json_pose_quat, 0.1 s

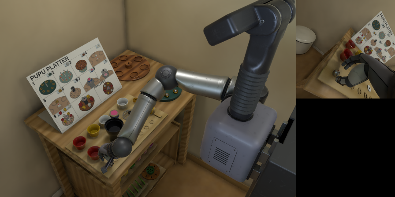R 452 158 48, 0 0 -100, 99 -17 0, 31, tips 12 17 105, 20 60 105, 5 61 105, -9 34 55. Base. Camera -53 555 975, 44 -59 -68, -80 -60 0
{"arm": {"position": [0.452, 0.158, 0.048], "rotation": [0.000, 0.763, 0.646, -0.002], "gripper": 0.031, "thumb": [0.012, 0.017, 0.105], "index": [0.020, 0.060, 0.105], "middle": [0.005, 0.061, 0.105], "ring": [-0.009, 0.034, 0.055]}, "base": [0.000, 0.000, 0.000]}

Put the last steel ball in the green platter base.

{"arm": {"position": [0.452, 0.157, 0.032], "gripper": 0.021, "thumb": [0.013, 0.023, 0.105], "index": [0.020, 0.056, 0.105], "middle": [0.005, 0.056, 0.105], "ring": [-0.009, 0.034, 0.056]}}
